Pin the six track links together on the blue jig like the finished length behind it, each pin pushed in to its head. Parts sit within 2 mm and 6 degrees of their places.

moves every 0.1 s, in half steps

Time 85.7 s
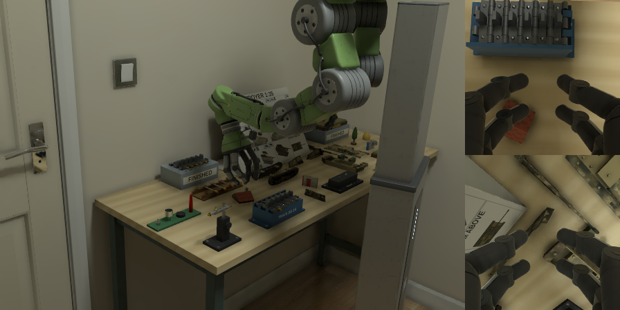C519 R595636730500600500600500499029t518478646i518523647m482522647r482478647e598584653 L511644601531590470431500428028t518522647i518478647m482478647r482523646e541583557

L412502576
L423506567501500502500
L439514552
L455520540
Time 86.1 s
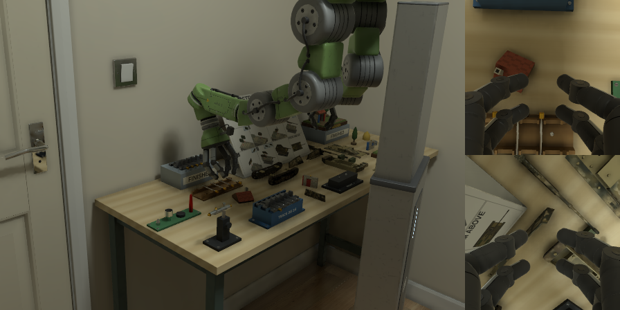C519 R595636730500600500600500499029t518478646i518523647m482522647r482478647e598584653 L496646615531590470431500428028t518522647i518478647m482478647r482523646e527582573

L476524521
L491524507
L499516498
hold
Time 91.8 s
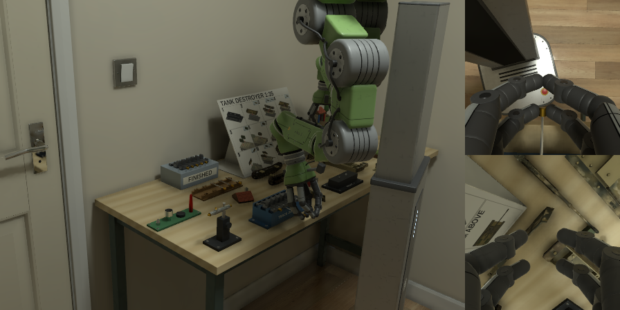C519 R595635729500600500600500499029t518478646i518523647m482522647r482478647e598584653 L557654561529592473431501428000t518506646i518493646m482490647r482511647e565584506

L495500504
L494500505
L494500505i500503499
Li500503499
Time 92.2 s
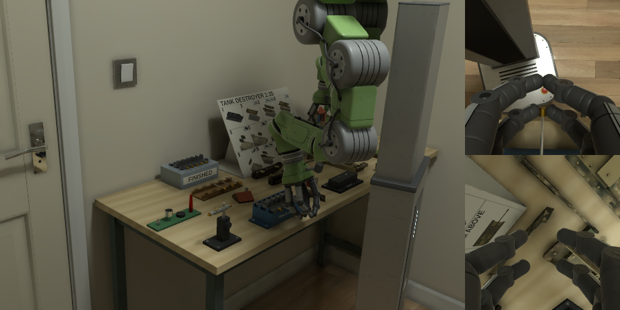C519 R595636730500600500600500499029t518478646i518523647m482522647r482478647e598584653 L556654562528592473431501428000t518506646i518493647m482490647r482511647e565584508

Li500503498
Le500522500
Le500522500
hold
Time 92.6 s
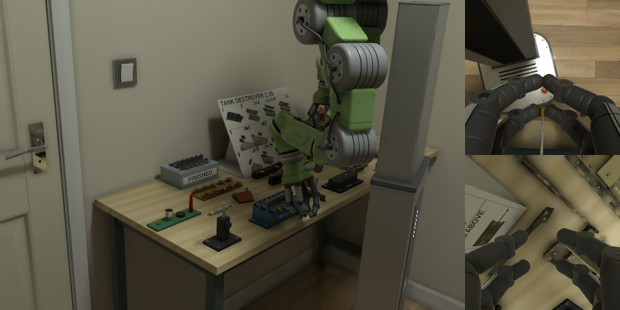C519 R595636730500600500600500499029t518478646i518523647m482522647r482478647e598584653 L556654562529592473431501428000t518506646i518493646m482490647r482511647e566586508

hold
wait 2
L495500504
L489498509
L481498515
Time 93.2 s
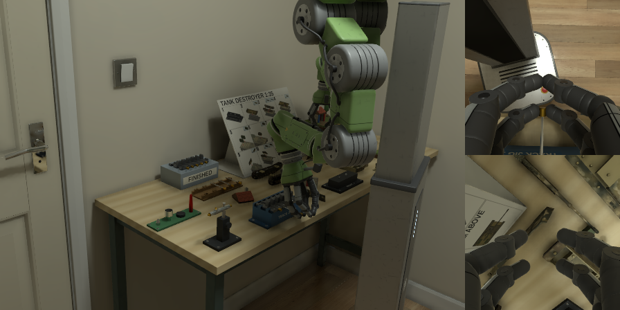C519 R595635729500600500600500499029t518478646i518523647m482522647r482478647e598584653 L555654563529592473431501428000t518506646i518493646m482490647r482511647e566587509

L476498521
L474498525
L472498527
L476500521
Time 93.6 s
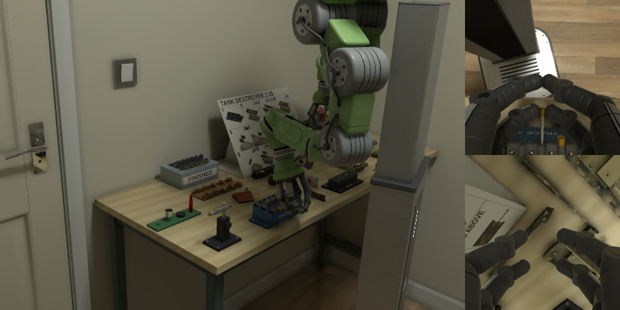C519 R595636730500600500600500499029t518478646i518523647m482522647r482478647e598584653 L550654569529592473431501428000t518506646i518493646m482490647r482511647e565589516

L484500515
L492500506
hold
hold
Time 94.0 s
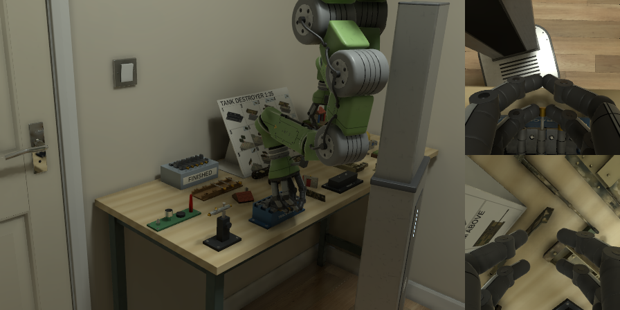C519 R595636730500600500600500499029t518478646i518523647m482522647r482478647e598584653 L547654571529592473431501428000t518506646i518493646m482490647r482511647e564589519

hold
Lt500499499i500503499m500504498r500495498
L500500500t500503500i500498500m500501499r500499499
L498500501t500508500i500493500m500497499r500502499
L499500498t500509501i500492501m500495500r500504500
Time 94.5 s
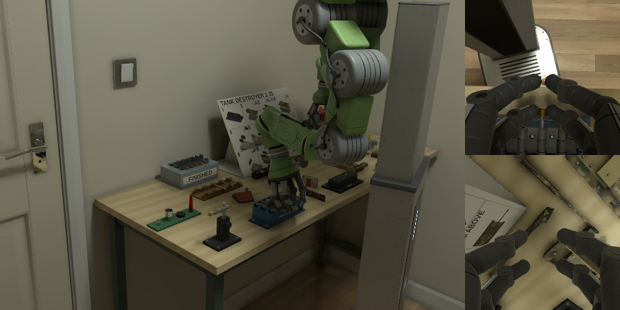C519 R595636730500600500600500499029t518478646i518523647m482522647r482478647e598584653 L547654571528592473431501428006t518511646i518489646m482489646r482512646e564589519

L508498491t500506500
L518498484t500502500
L523500487i500499500m500499500r500501500
L522500496t500499500
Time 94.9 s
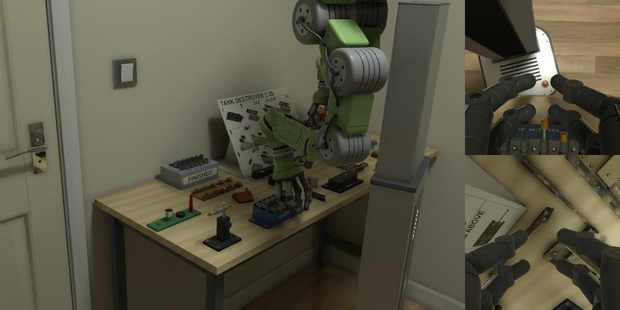C519 R595636730500600500600500499029t518478646i518523647m482522647r482478647e598584653 L551654569528592473431500428014t518515646i518485647m482485647r482515647e564588516

L515500506
L508500514
L498500514
L490500513
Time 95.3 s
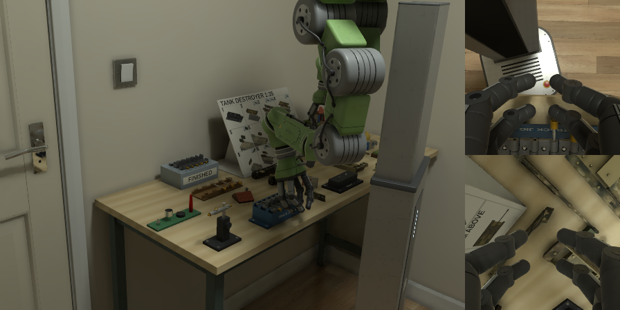C519 R595636730500600500600500499029t518478646i518523647m482522647r482478647e598584653 L551654572528592473431500428013t518514646i518485647m482485647r482515647e562589517

L485500514
L486500511
L492500506
L497500502
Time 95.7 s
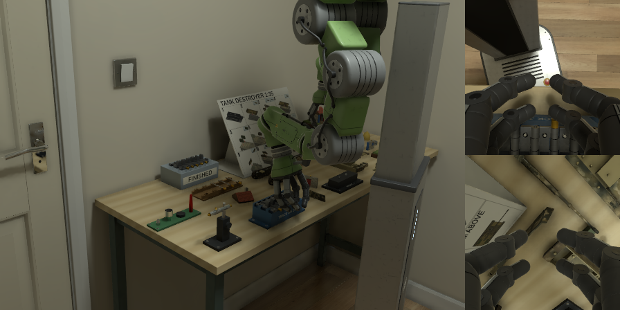C519 R595636730500600500600500499029t518478646i518523647m482522647r482478647e598584653 L549654574529592473431501428013t518514646i518485647m482485647r482515647e562589520

hold
hold
Lr500499500
hold
hold
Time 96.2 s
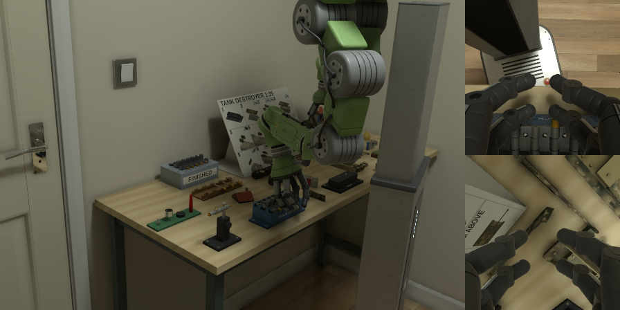C519 R595636730500600500600500499029t518478646i518523647m482522647r482478647e598584653 L549654574528592473431501428013t518514646i518485647m482485647r482515647e562589520

hold
hold
hold
hold
L505474494t500505500i500496500m500495500r500504499e502494493
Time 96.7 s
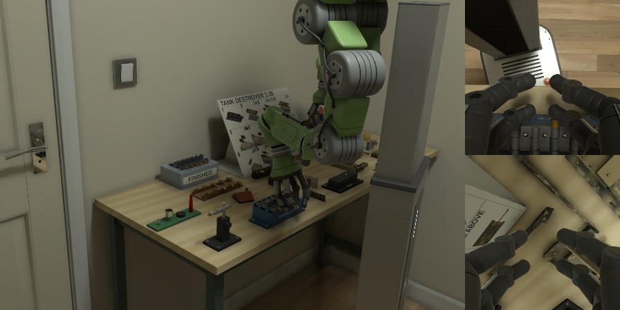C519 R595636730500600500600500499029t518478646i518523647m482522647r482478647e598584653 L549654574528592473431501428013t518514646i518485647m482485647r482515647e562589520

L504450495t500508500i500493500m500493500r500508499
L472452527499500498500
L435466563m500496500
L412482586497500500500r500501501
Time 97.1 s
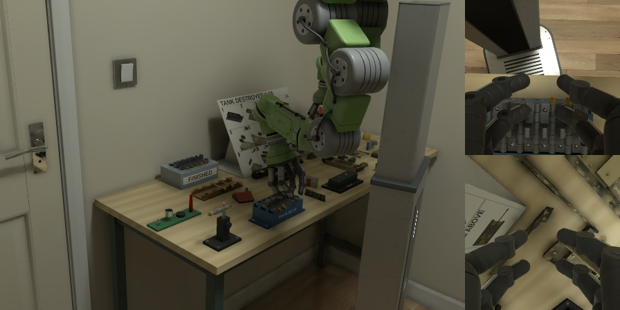C519 R595635729500600500600500499029t518478646i518523647m482522647r482478647e598584653 L543645580529592473431501428027t518522646i518479647m482479647r482522646e560586528

L406494594
L406498594
L406498594500500500500
L408500590500500500500
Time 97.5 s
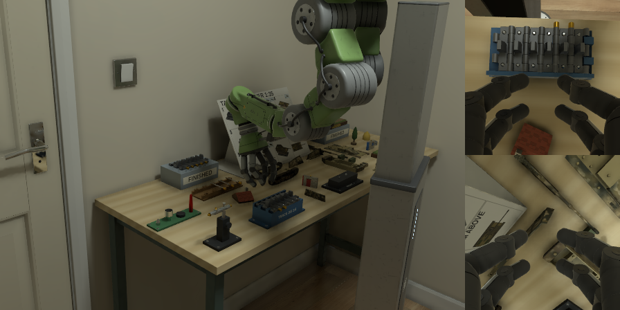C519 R595636730500600500600500499029t518478646i518523647m482522647r482478647e598584653 L524644600530591471431500428028t518522646i518478647m482478647r482522647e546585552

L411500587500500500500
L417502582
L427504572501500502500
L443514557
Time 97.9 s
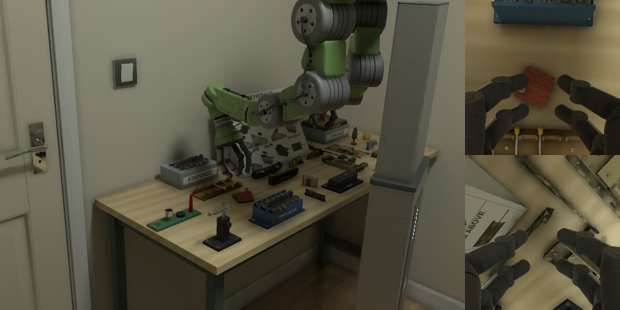C519 R595636730500600500600500499029t518478646i518523647m482522647r482478647e598584653 L506645617531590470431500428028t518522646i518478647m482478647r482522647e531582573

L458520543
L477524523
L492524506
L500516497
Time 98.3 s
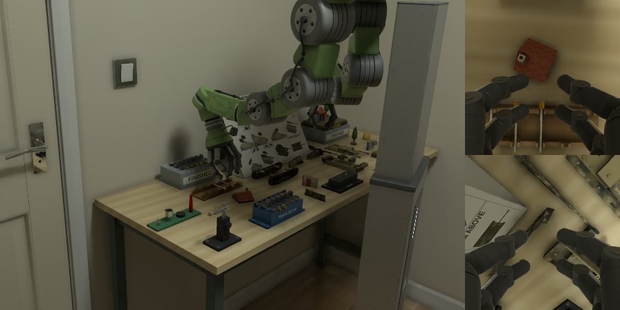C519 R595636730500600500600500499029t518478646i518523647m482522647r482478647e598584653 L500650624531590470431500428028t518522646i518478647m482478647r482522647e525584580

L500504497501500502500
hold
hold
L502518499t500498500i500503500m500503500r500496500
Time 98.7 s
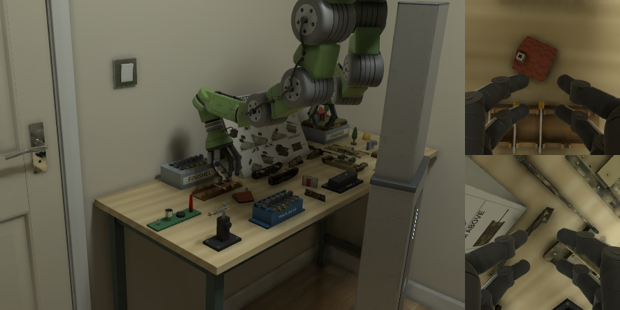C519 R595636730500600500600500499029t518478646i518523647m482522647r482478647e598584653 L500650624531591471431500428028t518522646i518478647m482478647r482522647e525584580

L502538499t500496500i500505500m500505500r500494500
L502546499t500496500i500505500m500505500r500494500
L500542497503502500500t500496500i500505500m500505500r500494500
L502530496t500496500i500505500m500505500r500494500
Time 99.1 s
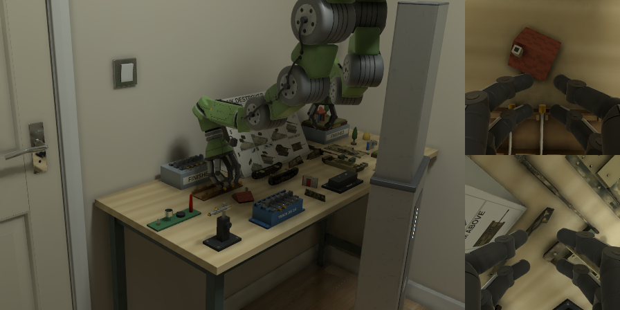C519 R595636730500600500600500499029t518478646i518523647m482522647r482478647e598584653 L500659624531590471431500428018t518518646i518483647m482483647r482516647e525587581

L502518496t500496500i500505500m500505500r500494500
Lt500496501i500506500m500505500r500494500
Lt500496501i500506500m500505500r500494500
Lt500495500i500506500m500505500r500493499
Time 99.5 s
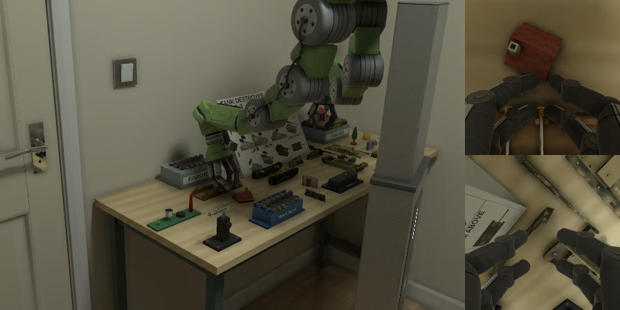C519 R595636730500600500600500499029t518478646i518523647m482522647r482478647e598584653 L500662624530591471430500428007t518513647i518490647m482488647r482510648e525588581

Lt500494500i500506500m500501500r500499499
Lt500494499
Lt500499499i500502499m500504498r500495498
Lt500497498i500507497m500509497r500490497
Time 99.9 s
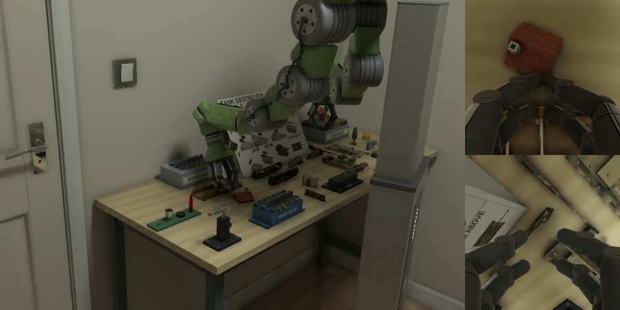C519 R595636730500600500600500499029t518478646i518523647m482522647r482478647e598584653 L500662624530591471430500428000t518508647i518494647m482488647r482510647e525588580

Li500506497m500508497r500491497
Li500505498
Lt500497499i500504498
L502494499
L502470499
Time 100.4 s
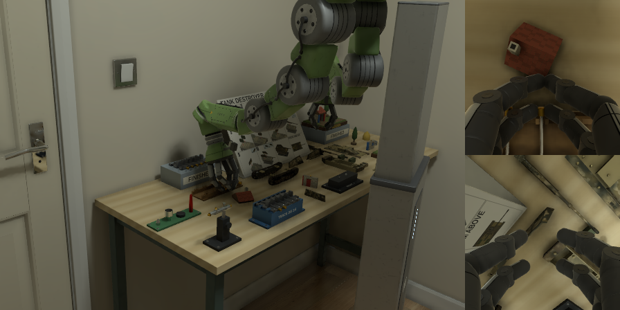C519 R595636730500600500600500499029t518478646i518523647m482522647r482478647e598584653 L500661624530591471430500428000t518508646i518495646m482489647r482509648e525588580

L507444492
L528426471
L552424447
L576446425
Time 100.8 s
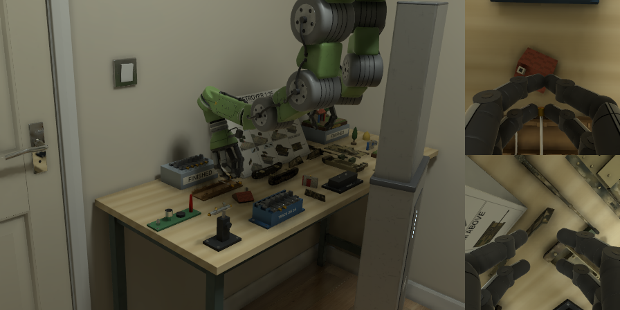C519 R595636730500600500600500499029t518478646i518523647m482522647r482478647e598584653 L505648619530591472431501428000t518508646i518495646m482489647r482509648e531585573

L589474413
L597492407497500500500
L596498408
L596502408499500498500
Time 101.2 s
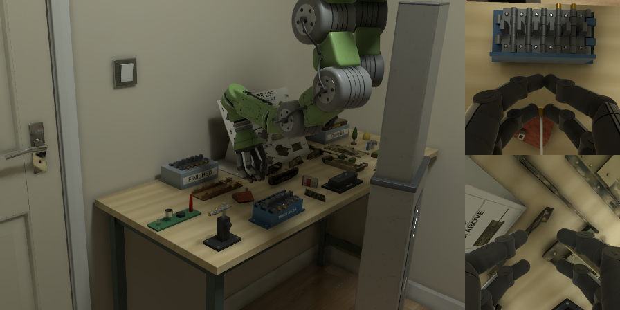C519 R595636730500600500600500499029t518478646i518523647m482522647r482478647e598584653 L524644600528592472431500428000t518508646i518495646m482489647r482509648e546584552

L596502408499502498500
L596500405t500498499
L596502405499500498500
Re500502500 L594504409500500500500e535466389
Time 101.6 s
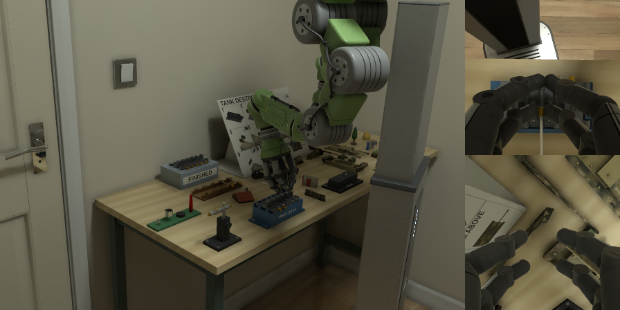C519 R595636730500600500600500499029t518478646i518523647m482522647r482478647e598584653 L544644582528592472430500429000t518508646i518495646m482489647r482509648e558582529

L589506413e522482392
L575512424e505506405
Re500494497 L562524436e493516422
L538536461
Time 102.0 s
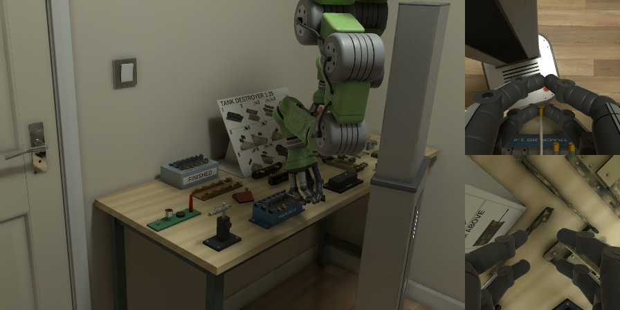C519 R595635730500600500600500499029t518478646i518523647m482522647r482478647e598584653 L560647566527592472430499429000t518508646i518495646m482489647r482509648e560581508

L516544482i500503498
L500534500
L493520508
L494510505
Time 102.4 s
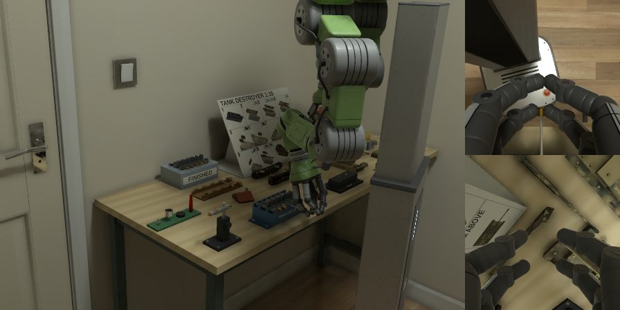C519 R595636729500600500600500499029t518478646i518523647m482522647r482478647e598584653 L561654564528592472430499429000t518508646i518495646m482489647r482509648e559584508

hold
hold
hold
L500498500
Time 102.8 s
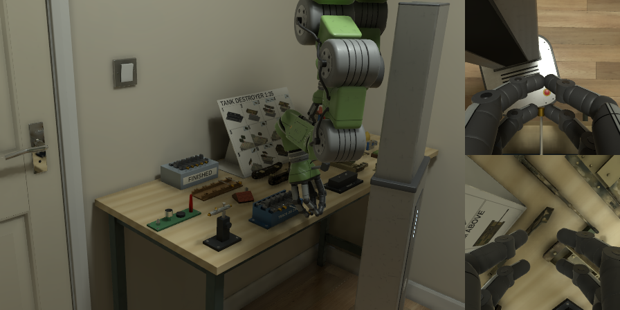C519 R595636730500600500600500499029t518478646i518523647m482522647r482478647e598584653 L561654565528592472430500429000t518508646i518495646m482489647r482509648e560584508

L500498503
L498498504e501508504
L495500504
L495500504
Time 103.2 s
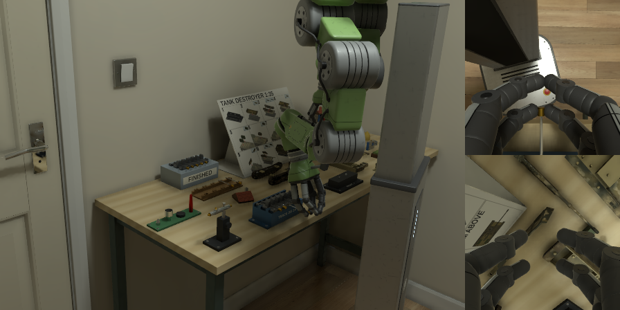C519 R595636730500600500600500499029t518478646i518523647m482522647r482478647e598584653 L560654566528592472430499429000t518508646i518495646m482489647r482509648e560585509

L495498504
L497500502
Lt500497499i500504499
hold
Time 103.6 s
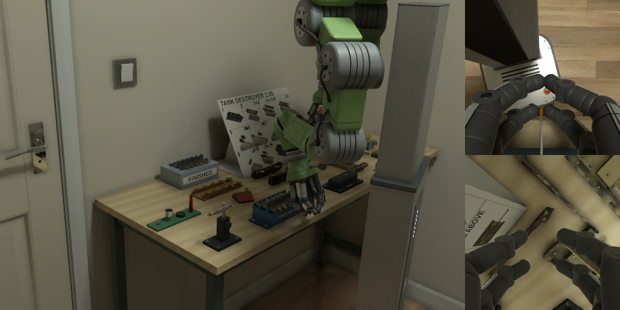C519 R595636730500600500600500499029t518478646i518523647m482522647r482478647e598584653 L560654566528592472430500429000t518508646i518495646m482489647r482509648e560585510

Li500505498
L499500498
L494500502
L489500509t500498499i500504498
L481500515
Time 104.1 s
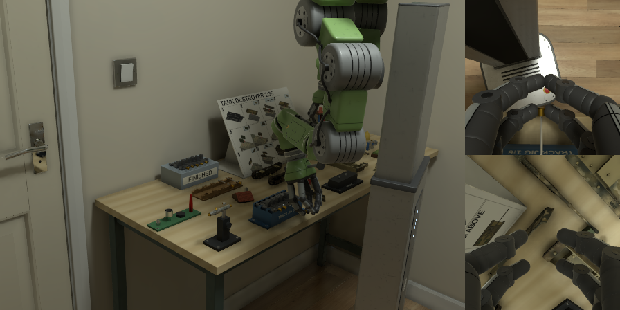C519 R595635729500600500600500499029t518478646i518523647m482522647r482478647e598584653 L558654568528592472430500429000t518508646i518495646m482489647r482509648e560586511

L475500520
L473500524
L472498527
L478498520
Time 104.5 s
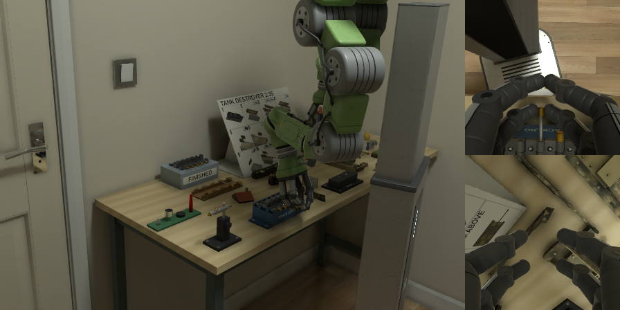C519 R595636730500600500600500499029t518478646i518523647m482522647r482478647e598584653 L552654573528592472430500429000t518508646i518495646m482489647r482509648e561587518

L483500514
L491500507
hold
Le501512494
